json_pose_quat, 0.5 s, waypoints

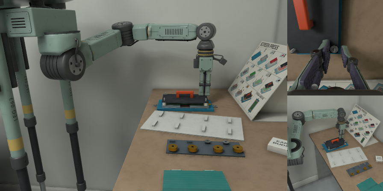R 646 361 58, 0 0 -100, -21 98 0, 24. Base. Camera 762 -628 339, -36 89 -29, 93 36 -4
{"arm": {"position": [0.646, 0.361, 0.058], "rotation": [0.001, 0.107, -0.994, -0.001], "gripper": 0.024}, "base": [0.000, 0.000, 0.000]}

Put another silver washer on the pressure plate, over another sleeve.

{"arm": {"position": [0.647, 0.361, 0.064], "rotation": [0.002, 0.106, -0.994, -0.001]}}
